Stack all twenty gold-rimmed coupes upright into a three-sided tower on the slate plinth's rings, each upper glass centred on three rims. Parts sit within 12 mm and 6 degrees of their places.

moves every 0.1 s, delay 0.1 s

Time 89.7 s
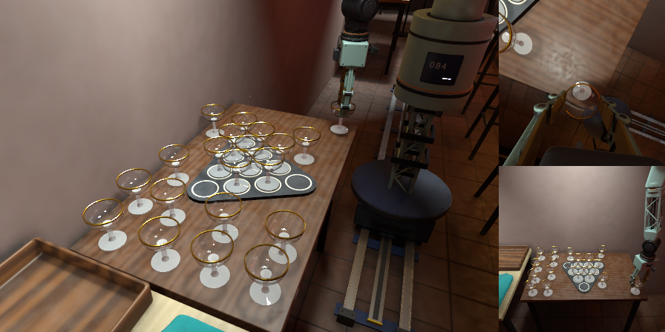C535 R585636542500600500514500599085e574434537

R495452490
R490454479500501500500
R483463466500502499500
R477473455500503499500
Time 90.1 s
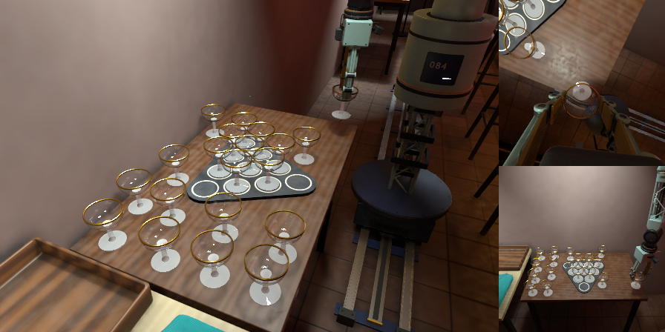C535 R583618538499600500515500599085e588415541

R474483449500503500500
R473489445499502501500
R474493445499503501500
R473495445498503501500
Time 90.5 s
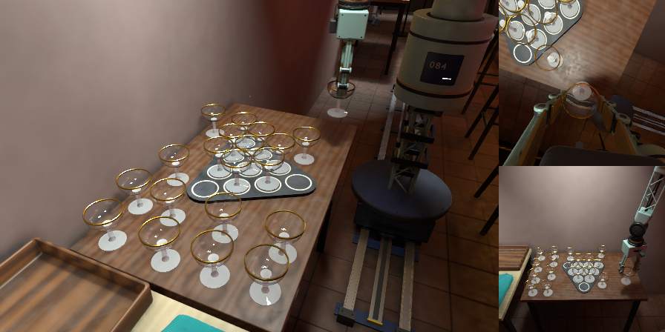C535 R574609521501600501518498598085e598410534

R474495446498503501500
R473496446497502501500
R473497446498503501500
R473500446498503501500
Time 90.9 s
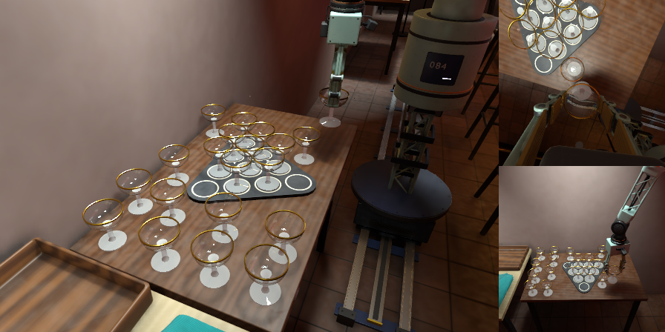C535 R562607496501600502523498597085e600415525

R473502446498503502500
R474507447497503502500
R474513448498503502500
R476521452498502502500
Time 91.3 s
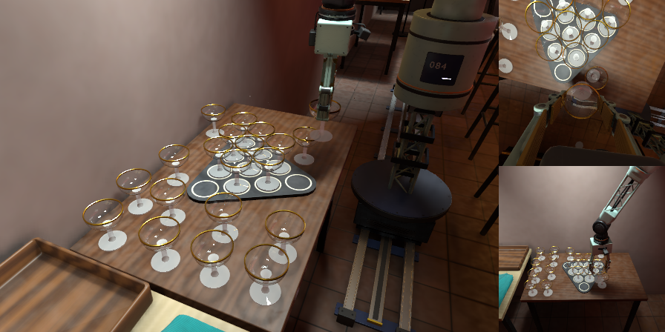C535 R552607474501600502527498596085e598423515

R479531459498502501500
R484536469497502502500
R490536481
R496530491
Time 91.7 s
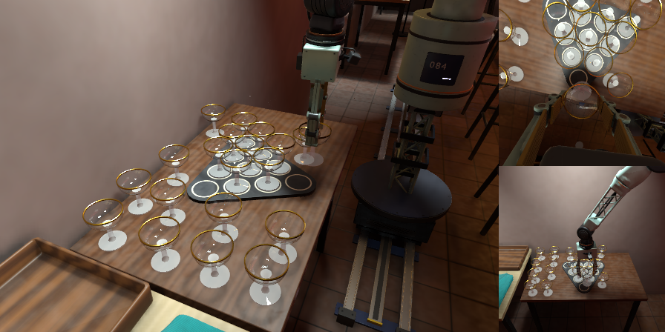C535 R543618457502600503530497595085e593439504

R499521498
R500513500
hold
hold
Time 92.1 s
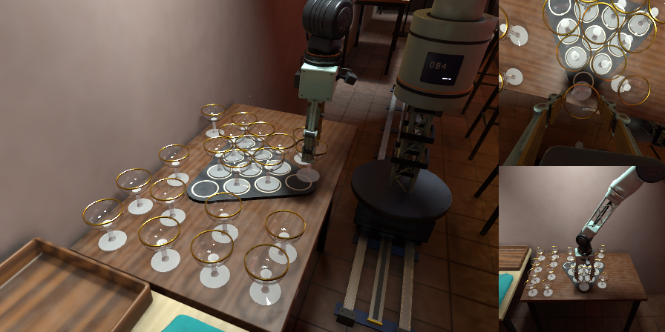C535 R542628454500600500531500595085e590446500

hold
R496503502
R492506504
R489510505
